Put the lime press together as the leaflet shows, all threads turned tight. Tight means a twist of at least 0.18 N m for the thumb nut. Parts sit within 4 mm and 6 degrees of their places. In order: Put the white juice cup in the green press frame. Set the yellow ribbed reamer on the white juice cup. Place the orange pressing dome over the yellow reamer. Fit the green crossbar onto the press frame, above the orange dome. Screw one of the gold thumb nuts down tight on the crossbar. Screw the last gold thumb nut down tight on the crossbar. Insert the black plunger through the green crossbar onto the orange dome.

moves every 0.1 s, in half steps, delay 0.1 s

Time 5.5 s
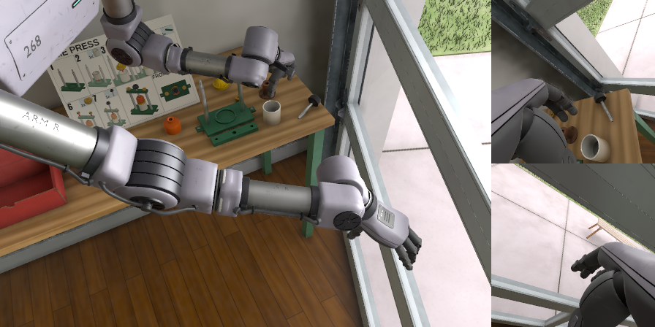C550 R558695356500600500596500472096t515488623i526605624m505606625r484606622l460602603e458620347 L512689478488599507450500413074t515498624i525409625m505409625r489460566l473463560e424639465

L494556537502464504500
L492556538502464504500
L492556538502464504500
L491558536502464504500
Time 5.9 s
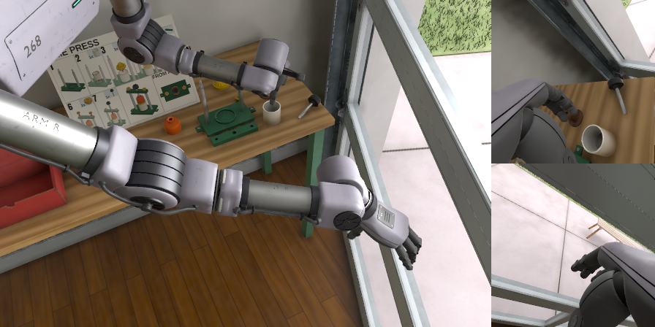C550 R558695356500600500596500472096t515488623i526605624m505606625r484606622l460602603e458620347 L510701486484599504476500403074t515498624i525409625m505409625r489460566l473463560e431639466

L491558536502464504500
L493556535502466504500
L495556535501466502500
L495552530501468502500
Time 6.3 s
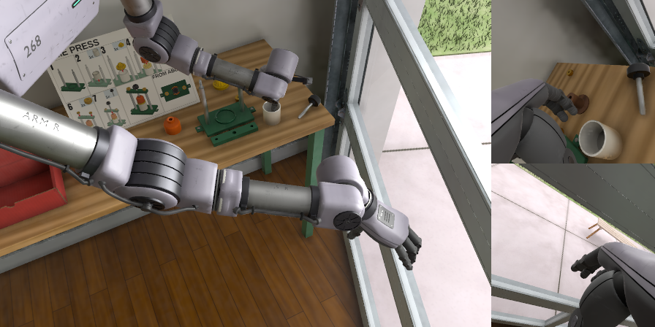C550 R558695356500600500596500472096t515488623i526605624m505606625r484606622l460602603e458620347 L508714494481598499502500400074t515498624i525409625m505409625r489460566l473463560e441639466

L497544523499470503500
L498524512499482503500
L499506503
Lr500500501
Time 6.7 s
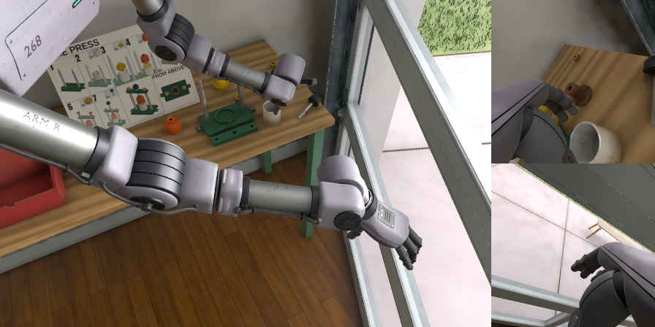C550 R558695356500600500596500472096t515488623i526605624m505606625r484606622l460602603e458620347 L508720497479598496516500401074t515498624i525409625m505409625r489460566l473463560e448638465

hold
L502502499t500498500i500503500m500502500
L499516498t500495500i499507500m500505500
L497530497502500499500t500492500i499510500m500509500
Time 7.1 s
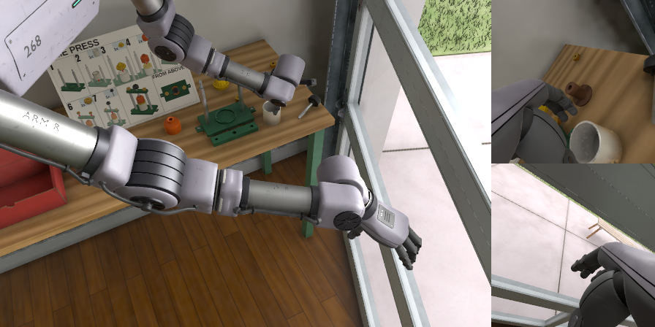C550 R558695356500600500596500472096t515488623i526605624m505606625r484606622l460602603e458620347 L508722497479598496516500401070t515496624i524412625m505410625r489460566l473463560e448638465

L499534498t500489500i499511500m500510500
L500530500t500489500i499505500m500511500
L500518500t500501500i500500501m500500499
Lt500497500i500501500m500499500r500500499l500500499
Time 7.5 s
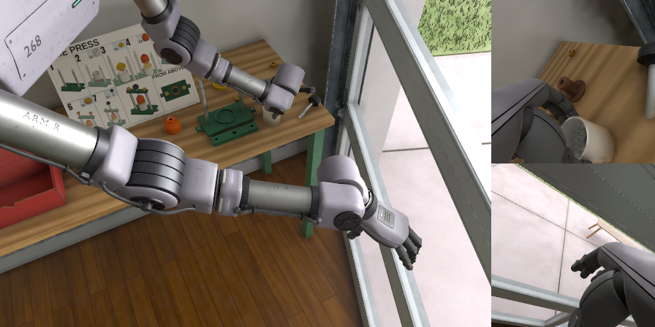C550 R558695356500600500596500472096t515488623i526605624m505606625r484606622l460602603e458620347 L508727496480598497516501401054t515488625i524420625m505420625r489460566l473463560e452638462

Lt501491499i500504499m500502499r500500497l500500497
Lt501485498i499509499m500507499
L500498500r500500497
L494482496t500486498i499510499m500508499r500500497l500500498
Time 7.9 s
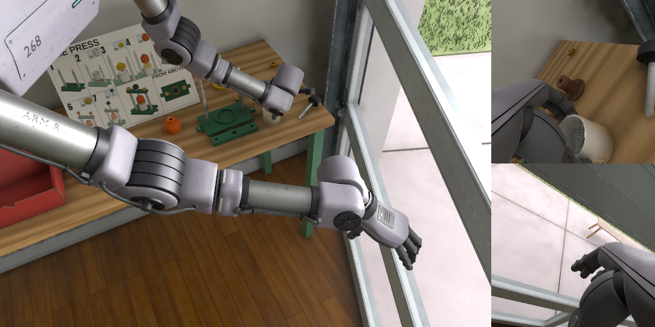C550 R558695356500600500596500472096t515488623i526605624m505606625r484606622l460602603e458620347 L507728496480598497516500401052t515486624i523420625m505420625r489460563l473463557e452638462

L486462488500498500500r500500497l500500498
L465452474r500500497l500500498
L445446458r500500497l500500498
L429446450500498500500
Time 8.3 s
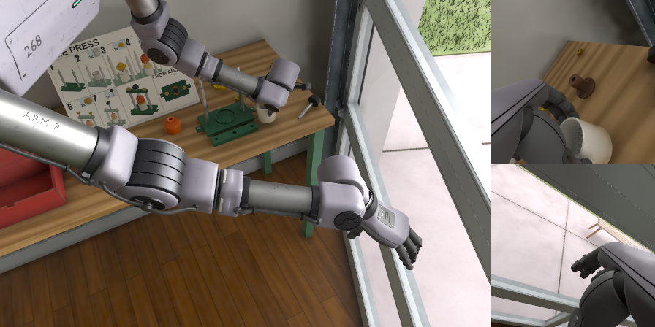C550 R558695356500600500596500472096t515488623i526605624m505606625r484606622l460602603e458620347 L500718491480598497517501401050t515486624i523422625m505420625r489460560l473463555e438639464

L424448454t501486499i500507500r500499497l500499498
L417450468499496503500
L413452484
L421456518i500505499m500508498r500499499l500499499
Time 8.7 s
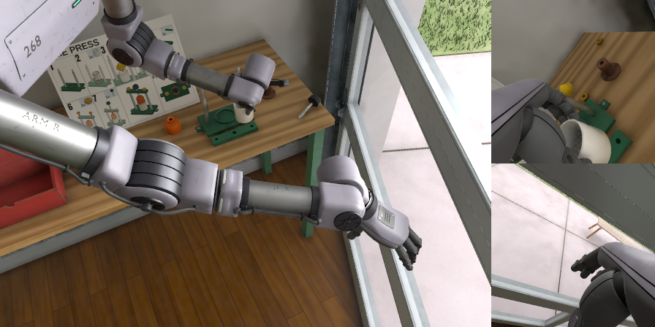C550 R558695356500600500596500472096t515488623i526605624m505606625r484606622l460602603e458620347 L483707483480598497519500402050t515486624i523423626m505420625r488459557l473462553e418638466

L428466550500496500500
L446496568
L463528566r500498499l500499499
L478552546501498502500
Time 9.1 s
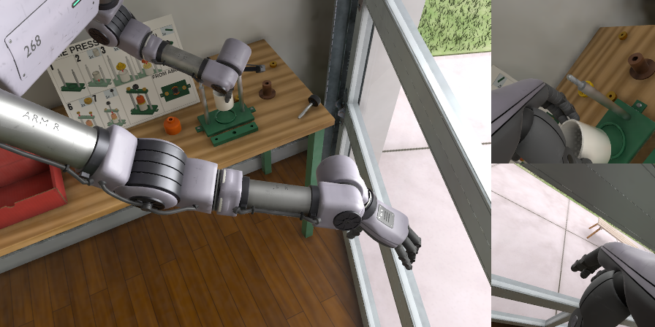C550 R558695356500600500596500472096t515488623i526605624m505606625r484606622l460602603e458620347 L471706496480598496521500402050t515486624i523423625m505420625r488458556l472461552e408631480

L489566526
L497564508
L499550503
L501526502
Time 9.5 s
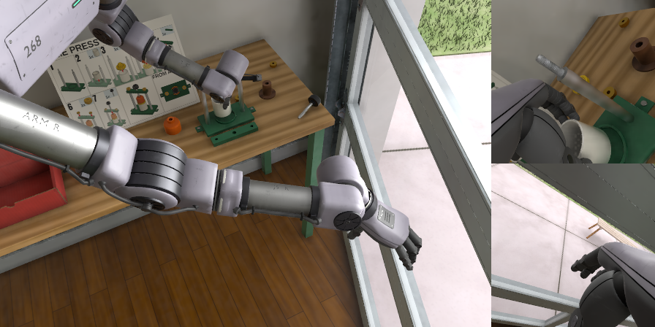C550 R558695356500600500596500472096t515488623i526605624m505606625r484606622l460602603e458620347 L469719499479598496522501402050t515486624i523423625m505420625r488457555l472460551e412633477

hold
L500500500
hold
hold
L505502502497500499500
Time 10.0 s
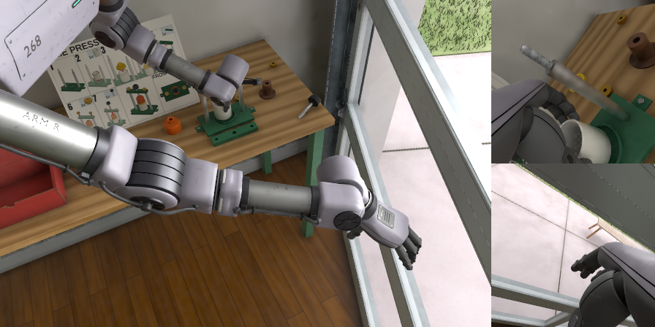C550 R558695356500600500596500472096t515488623i526605624m505606625r484606622l460602603e458620347 L469720499480598496521501402050t515486624i523423625m505420625r488457555l472460551e412633476

L509504505
L508508503
L503510501
L500512500
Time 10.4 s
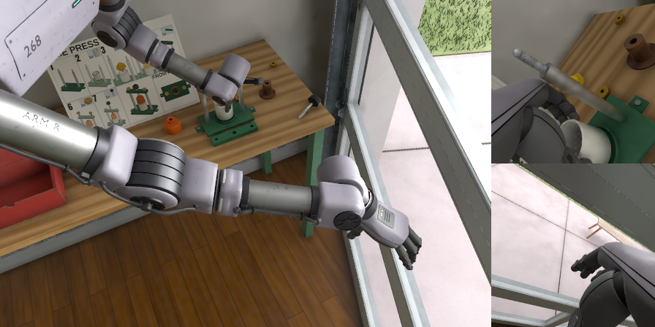C550 R558695356500600500596500472096t515488623i526605624m505606625r484606622l460602603e458620347 L470722500480598495521500402050t515486624i523423625m505420625r488457555l472460551e414634476

L501512502t501489499i500504500m500506499
L500508500t500496500i500501500m500502500
L500504500t500501500i500499500m500499500
hold
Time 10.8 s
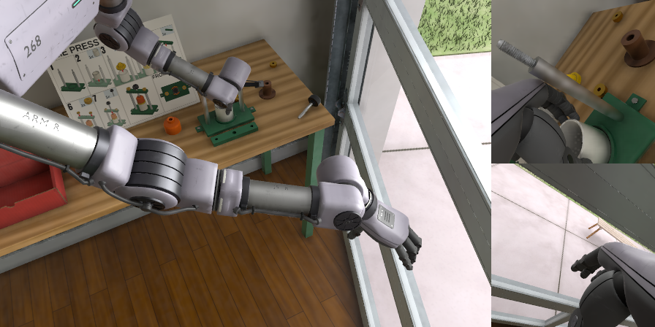C550 R558695356500600500596500472096t515488623i526605624m505606625r484606622l460602603e458620347 L470723500480598495521500402050t515487625i523423625m505420625r488457555l472460551e415634475

Lt500501500i500499500m500499500
Li500499500m500499500
Lt500503500i500497500m500497500
Lt500506500i501492500m500494500r500501503l500501502
Lt500505500m500495500r500501505l500501504
Lt500502500m500498500r500501505l500501504
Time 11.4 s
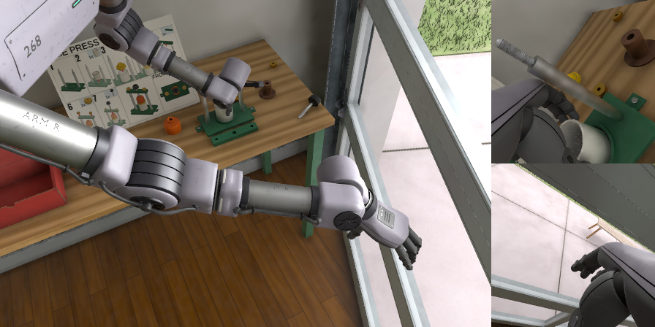C550 R558695356500600500596500472096t515488623i526605624m505606625r484606622l460602603e458620347 L470724500480598495521500402062t515492625i524417625m505414625r488457557l472461552e415634475

L500488500r500501505l500501505
L500466500500504500500r500501505l500501504
L496452510500514500500r500501504l500501504
L489450531500526500500r500502503
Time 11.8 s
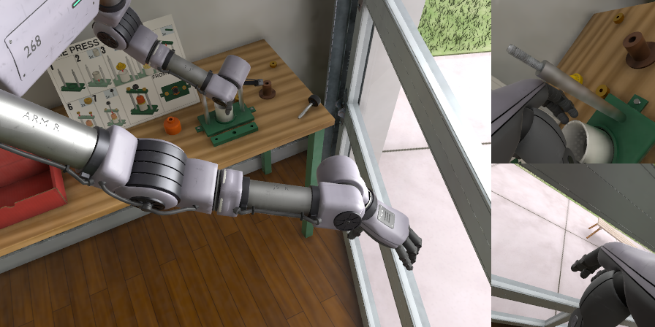C550 R558695356500600500596500472096t515488623i526605624m505606625r484606622l460602603e458620347 L470719500480598496519500402064t515493625i524414625m505413625r489459564l473462558e411632479

L482456549500536500500t500504500i500496500m500496500r500501502
L481466562500538500500t500505500i500495500m500495500
L482476571500538500500
L484488576500538500500
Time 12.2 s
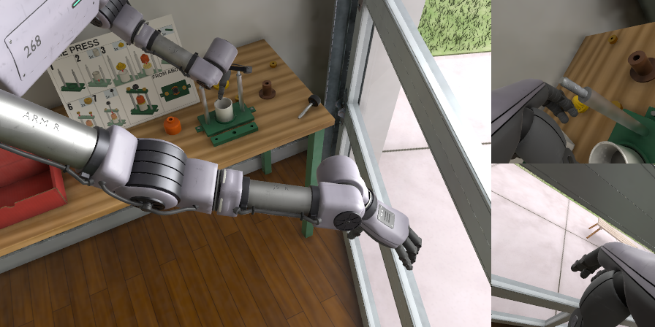C550 R558695356500600500596500472096t515488623i526605624m505606625r484606622l460602603e458620347 L467711510479598501497500400070t515496625i524411625m505411625r489460566l473462560e404624489

L484502581500538500500
L487518582500538500500
L493534581500538500500
L497552581502536499500
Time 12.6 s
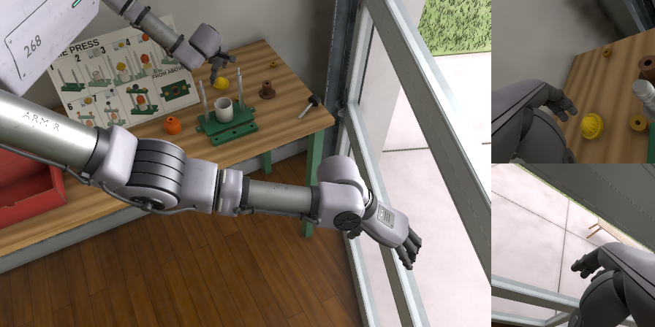C550 R558695356500600500596500472096t515488623i526605624m505606625r484606622l460602603e458620347 L464712530480598507464500407074t515498625i525409625m505409625r489460566l473462560e402611503

L500558567501532497500
L498556542499530498500
L499542522500522500500
L500520506
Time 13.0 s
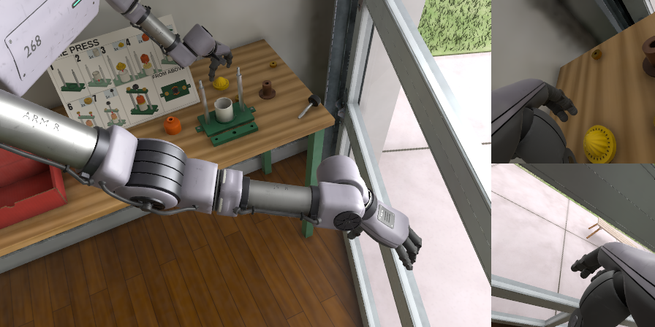C550 R558695356500600500596500472096t515488623i526605624m505606625r484606622l460602603e458620347 L463724542482598512443499418074t515498625i525409625m505409625r489460566l473462560e406616500

hold
hold
hold
L499514498
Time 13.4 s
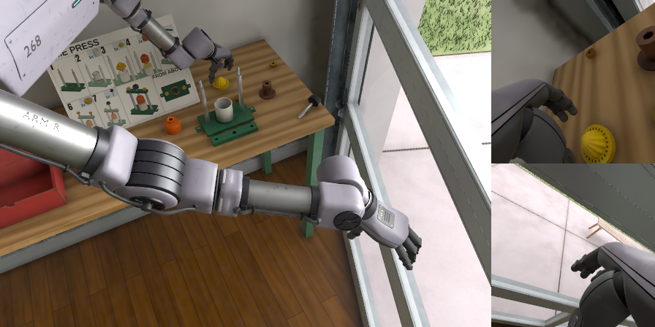C550 R558695356500600500596500472096t515488623i526605624m505606625r484606622l460602603e458620347 L464725543483598512442500419074t515498625i525409625m505409625r489460566l473462560e407617500

L500530500501500497500t500499500i500502500m500502500
L500538500t500496500i499506500m500505500
L499538498t500493500i499509500m500509500
L499534498t500490500i499511500m500510500
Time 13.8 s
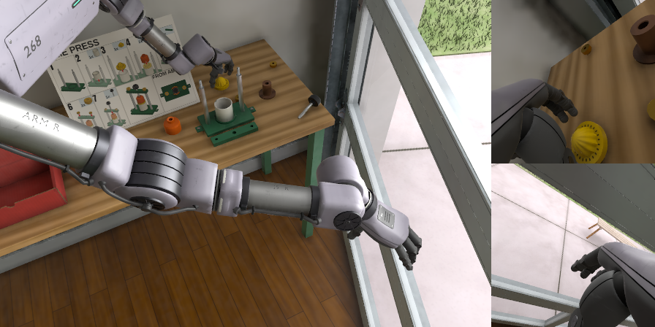C550 R558695356500600500596500472096t515488623i526605624m505606625r484606622l460602603e458620347 L463733543484598513442501419066t515495625i524415625m505413625r489460566l473462560e411623494

L499528498t500489500i499511500m500511500
L500516500t500490500i500505500m500505500
Lt501501500i500501500m500501500
Lt501495500i500502500m500501500r500500499l500500499
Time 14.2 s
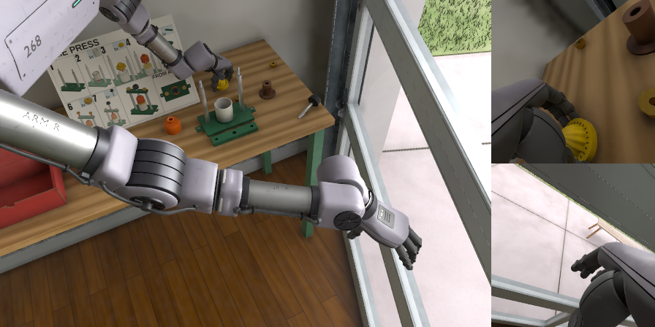C550 R558695356500600500596500472096t515488623i526605624m505606625r484606622l460602603e458620347 L463736543484598513442501419054t514489625i523421625m505420625r489460566l473462560e414625492

Lt502489499i500505500m500504499r500500497l500500497
Lt501485498i499507499m500506498
Lr500500497
Lt501485498i499509498m500508498r500500497l500500498
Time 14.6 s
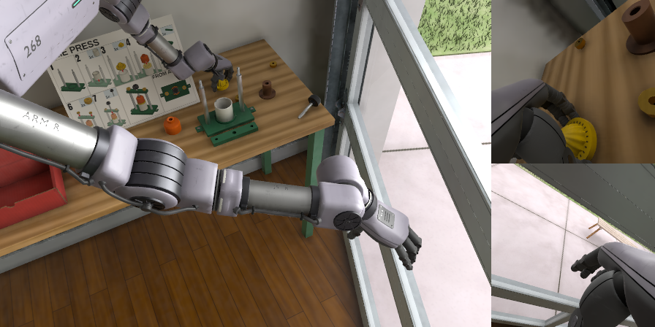C550 R558695356500600500596500472096t515488623i526605624m505606625r484606622l460602603e458620347 L463736542484598513442501419052t515488624i523421625m505421625r489460563l473462557e414625492

Li499509499l500500498
L500496500m500508499r500500497l500500498
L501476502500496500500r500499497l500500498
L499450503500492500500
L496426502500482500500r500499497l500499498
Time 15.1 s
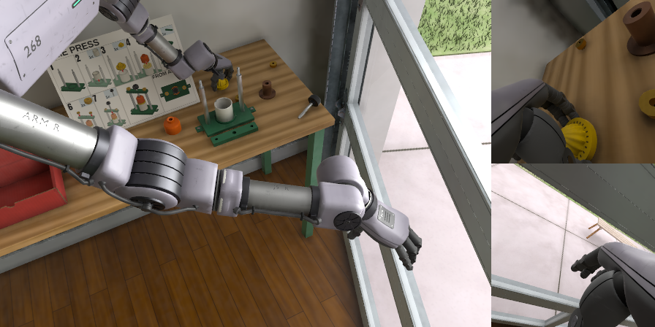C550 R558695356500600500596500472096t515488623i526605624m505606625r484606622l460602603e458620347 L464733543484598512443501418052t515488624i523422625m505421625r488459559l473462554e410622495

L493412490500470500500
L495420467500464500500
L495436446498462501500r500499499l500499499
L499452425499462503500
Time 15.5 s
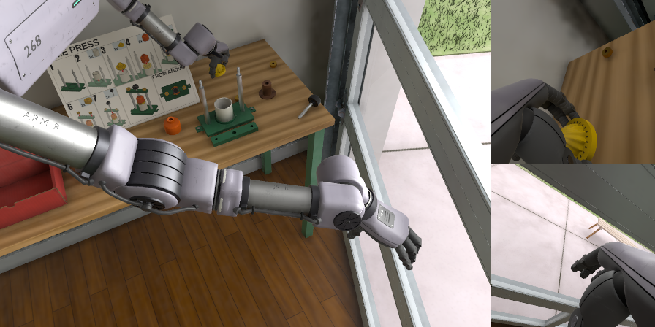C550 R558695356500600500596500472096t515488623i526605624m505606625r484606622l460602603e458620347 L462717540482598509460501409052t515488624i523422625m505421625r488458557l473462553e404612503

L504460412501462502500
L511474402500462500500l500499499
L516486398500460500500
L525506399500460500500
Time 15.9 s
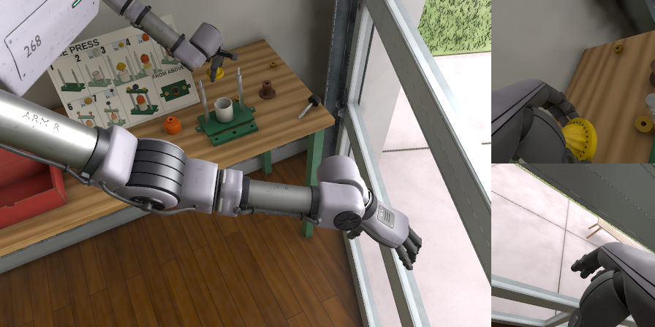C550 R558695356500600500596500472096t515488623i526605624m505606625r484606622l460602603e458620347 L463708519480598503490501400052t515488624i523422625m505421625r488457556l472460551e402618496

L530522407500462500500
L527534430500466500500
L517538458501472502500
L507524482501484502500
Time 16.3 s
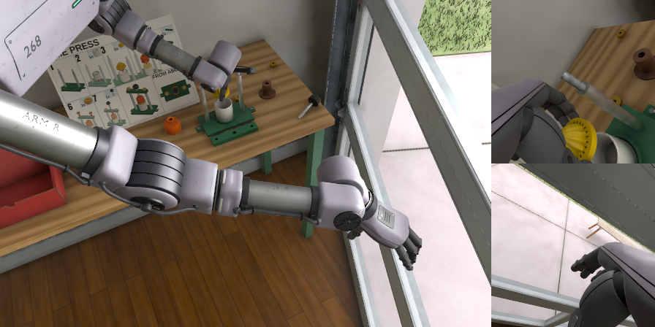C550 R558695356500600500596500472096t515488623i526605624m505606625r484606622l460602603e458620347 L468713501480598497517501401052t515488624i523422625m505421625r488457556l472460551e409631479

L504508494
hold
hold
L499508503499500498500
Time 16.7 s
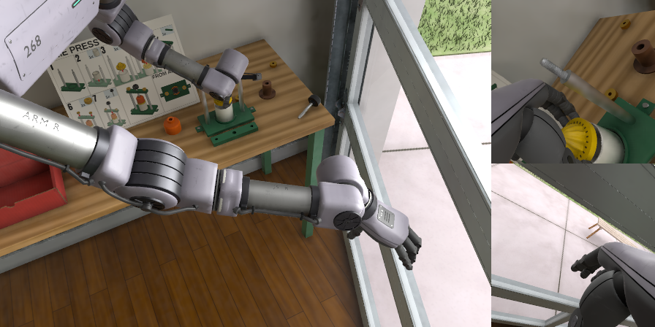C550 R558695356500600500596500472096t515488623i526605624m505606625r484606622l460602603e458620347 L469715499480598497521501402052t515488624i523422625m505421625r488457556l472460551e411632478

L497516503
L496518502
L500516500t500488499i500506499m500506499
L502510499t500496500i500502500m500502500
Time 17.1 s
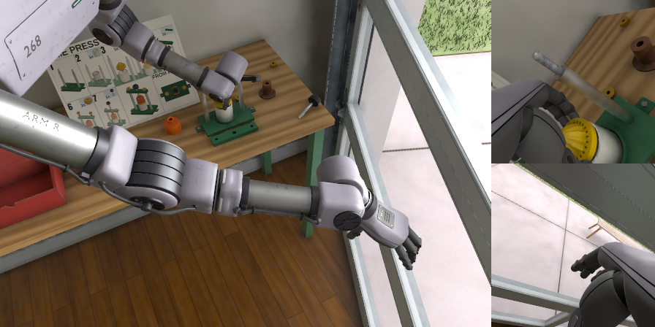C550 R558695356500600500596500472096t515488623i526605624m505606625r484606622l460602603e458620347 L469719500480598496522501402052t515488624i523422625m505421625r488457556l472460551e411633477

L500506500t500501500i500499500m500499500
L500502500
Li500499500m500499500
Lt500501500i500499500m500499500
Lt500503500i500497500m500497500
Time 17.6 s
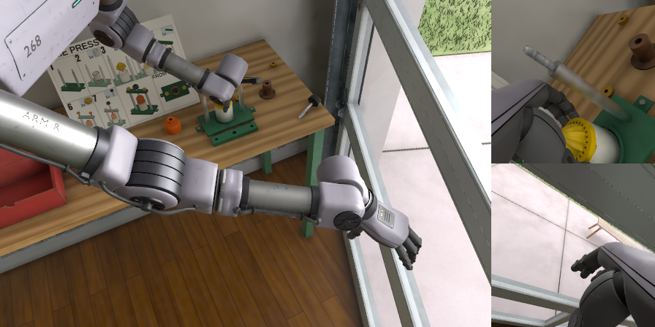C550 R558695356500600500596500472096t515488623i526605624m505606625r484606622l460602603e458620347 L469720500480598497521501402056t514491624i523420625m505419625r488457556l472460551e412633477

Lt501505500i501493500m500493500r500501503l500501502
Lt501503500m500494500r500501505l500502505
Lt500501500i500496500m500497500r500501505l501502506
L500490500t500499500r500501506l500501505
L500472500r500501505l500500504
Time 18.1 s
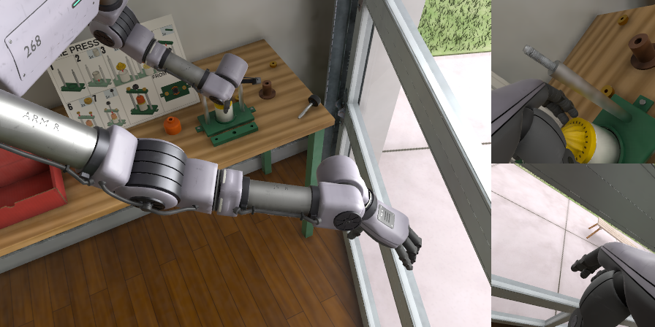C550 R558695356500600500596500472096t515488623i526605624m505606625r484606622l460602603e458620347 L469720500480598497521501402065t515494624i524414625m505414625r488459560l473462555e412633477

L499452503500498500500r500501504l500500502
L497432503500496500500
L487424499500492500500t500503500i500497500m500497500
L468420492498490501500l500500501
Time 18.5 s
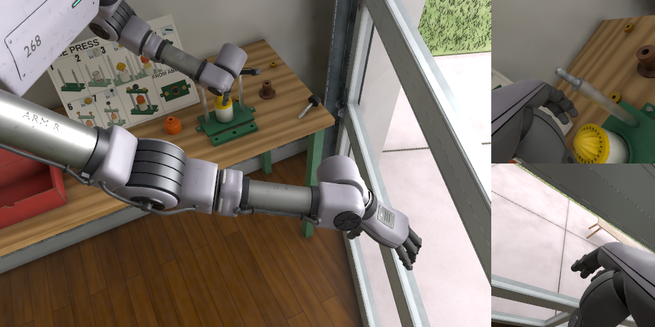C550 R558695356500600500596500472096t515488623i526605624m505606625r484606622l460602603e458620347 L468708500481598496524501403064t515493624i524414625m505414625r489460566l473462559e407628484

L444438480498488501500
L421468468499488503500t500501500
L408500463499488503500
L405526466498490501500
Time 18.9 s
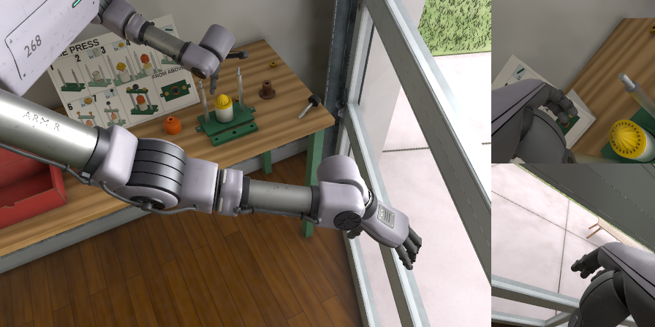C550 R558695356500600500596500472096t515488623i526605624m505606625r484606622l460602603e458620347 L455697495481598494532500405070t515496624i524411625m505411625r489460566l473462560e394621485

L412544476500492500500
L417560487501494502500
L426568494500494500500
L431576501500494500500
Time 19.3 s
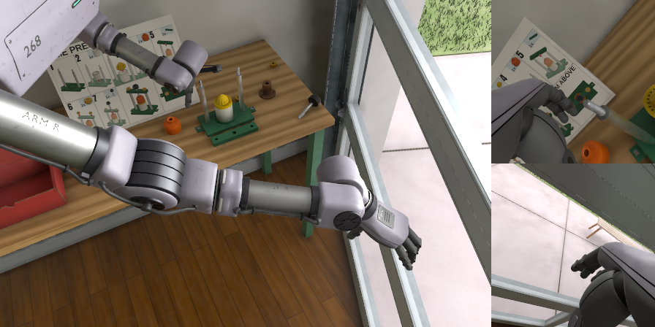C550 R558695356500600500596500472096t515488623i526605624m505606625r484606622l460602603e458620347 L436708491481598493537500407070t515496624i524411625m505411625r489460566l473462560e383620475

L445572504500494500500
L465560504498494501500
L482542503
L494518502
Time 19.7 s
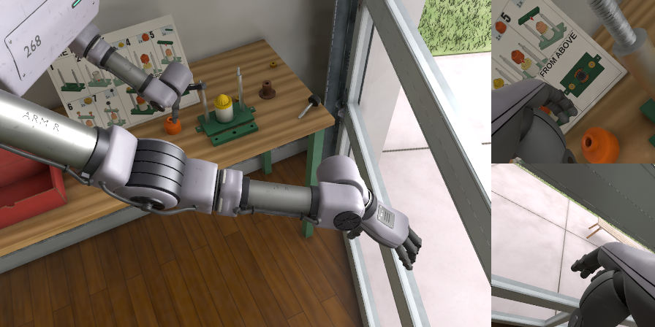C550 R558695356500600500596500472096t515488623i526605624m505606625r484606622l460602603e458620347 L426722491481598491541500409070t515496624i524411625m505411625r489460566l473462560e384622471

hold
hold
L500500500
hold
L500512500
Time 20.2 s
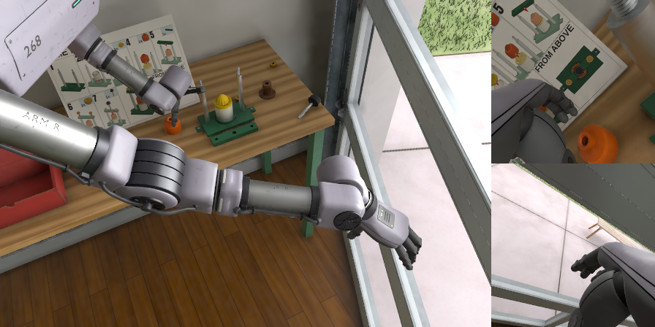C550 R558695356500600500596500472096t515488623i526605624m505606625r484606622l460602603e458620347 L425723491481598491541500409070t515496624i524411625m505411625r489460566l473462560e384622471

L498528501t500498500i500502500m500501500
L498536501t500494500i500505500m500505500
L500536500502498499500t500491500i499508500m500508500
L502534499t500489500i499510500m500511500
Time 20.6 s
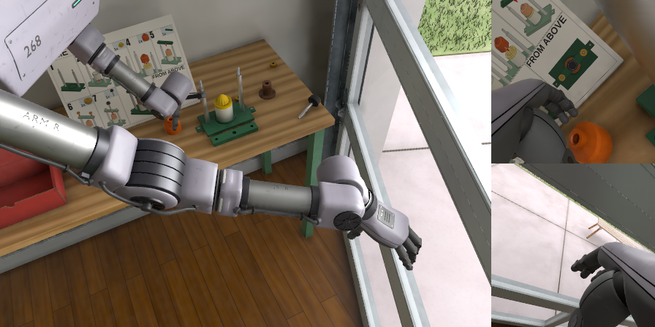C550 R558695356500600500596500472096t515488623i526605624m505606625r484606622l460602603e458620347 L425730491481598492542500409061t515491624i524415625m505415625r489460566l473462560e387625469

L500530500500500500500t500489500i499511500m500511500
L500518500t500499500i500501500m500501500
Lt501495500i500501500m500501499r500500499l500500499
Lt501489499i500503500m500502499r500500497l500500497
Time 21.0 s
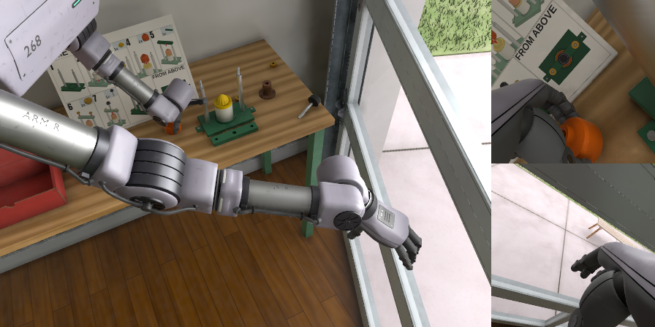C550 R558695356500600500596500472096t515488623i526605624m505606625r484606622l460602603e458620347 L425734491481598492542500409050t515487624i523421626m505421626r489460566l473462560e390627468

Lt501486498i500506499m500506498
Lt501488498r500500497
Lt501486498i499509499m500509499r500500497l500500498
L500500500l500500498
Lm500508499r500500497l500500498
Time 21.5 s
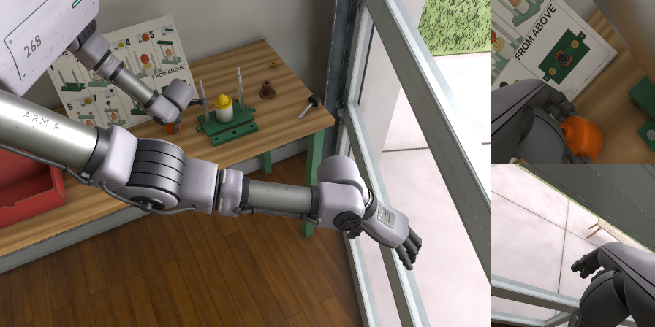C550 R558695356500600500596500472096t515488623i526605624m505606625r484606622l460602603e458620347 L425734491481598492542500409048t515484624i523421625m505422625r489460562l473462557e390627467

L500498500r500499497l500500498
L500482500
L502462504500502500500r500499498l500499498
L509440516500504500500
